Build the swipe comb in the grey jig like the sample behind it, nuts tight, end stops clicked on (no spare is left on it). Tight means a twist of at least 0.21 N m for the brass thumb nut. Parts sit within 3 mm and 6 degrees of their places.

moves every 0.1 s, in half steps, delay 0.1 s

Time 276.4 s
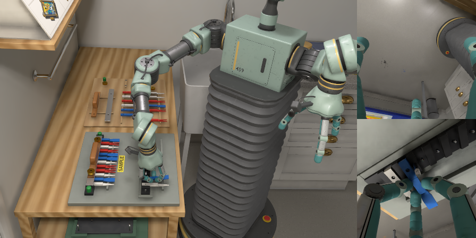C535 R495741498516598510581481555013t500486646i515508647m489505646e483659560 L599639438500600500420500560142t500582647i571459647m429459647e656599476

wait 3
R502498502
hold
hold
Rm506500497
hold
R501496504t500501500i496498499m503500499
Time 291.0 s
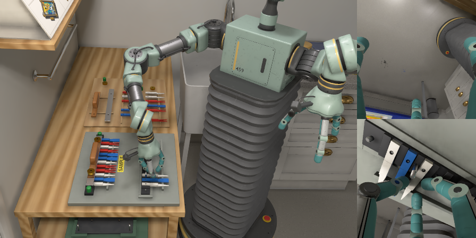C535 R494741507520598495497506600022t500478647i514509646m484510646e472658576 L598639438500600500420500560142t500582647i571459647m429459647e655599476

R501488506i503501501
R500468510
R500454526
R498448551500500502500t500501500m499500500
R499458581501498504500
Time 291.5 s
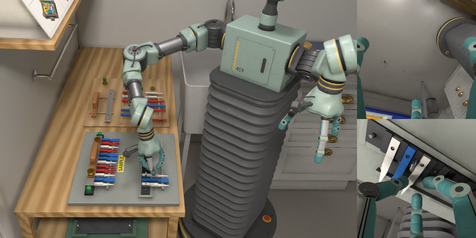C535 R494737509520598495497506600024t500478647i517510646m484510646e471656577 L598639438500600500420500560142t500582647i571459647m429459647e655599476

R496474612501498506500t500501500
R495486632501498508500m499500500
R497494644501498508500
R498496648504498510500
R498498648504498510500
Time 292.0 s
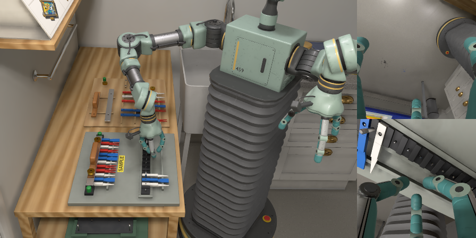C535 R493733530516599495496505600024t500479647i517510647m483510646e463651594 L598639438500600500420500560142t500582647i571459647m429459647e655599476

R498498648504498510500e482480610
R498500648503498508500
R498502648503498508500
R498504648503498508500
R498508648504498510500
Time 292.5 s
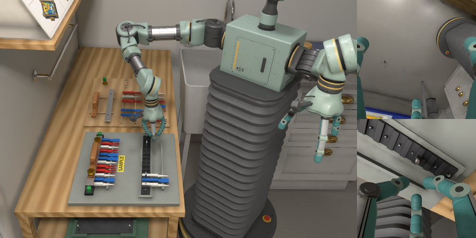C535 R492733558510599497494503600024t500479647i517510647m482510646e459648617 L598639438500600500420500560142t500582647i571459647m429459647e655599476

R498510648504498510500
R498512648504498510500
R498514648503498508500
R499514642503498508500
R500516636503498508500
